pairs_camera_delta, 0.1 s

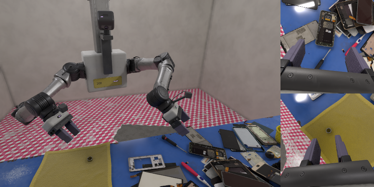R -272 167 638, 68 72 12, -27 39 -88, 36. L 194 137 696, 70 71 9, -29 38 -88, 94. Base. Camera 538, 1 -91 -41

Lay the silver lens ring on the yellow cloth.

done
